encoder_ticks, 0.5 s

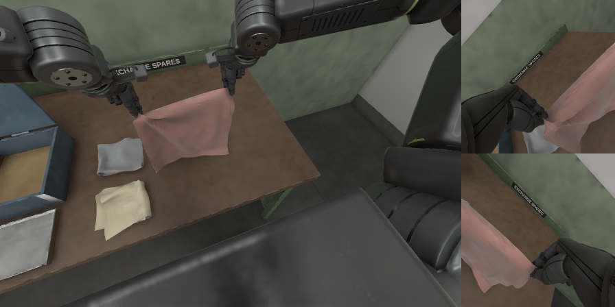R joints 131 47 -122 123 81 -65 75, 479 -154 241, -10 0 -100, 100 3 -10, 0, tips 12 37 104, 20 39 104, 5 42 107, -9 36 47, -18 35 42. L joints 136 30 -127 119 87 -57 84, 481 86 242, -9 1 -100, -99 4 9, 0, tips 10 -38 103, 20 -40 105, 5 -42 106, -9 -36 47, -18 -35 43. Torso joints 689. Base. Head -20 58. Camera 118 -24 545, 50 -18 -85, -34 -94 0
3537,2578,658,3444,2974,1314,2899,0,12,37,104,20,39,104,5,42,107,-9,36,47,-18,35,42,3593,2389,600,3400,3033,1398,3001,0,10,-38,103,20,-40,105,5,-42,106,-9,-36,47,-18,-35,43,689,0,0,2048,1822,2708

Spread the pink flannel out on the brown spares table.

3477,2531,631,3351,2952,1367,2879,0,18,71,82,13,23,96,2,23,93,-9,36,46,-18,35,43,3506,2369,602,3311,2996,1413,2974,0,17,-70,83,14,-23,95,3,-24,94,-9,-37,47,-18,-35,43,690,0,0,2048,1822,2708
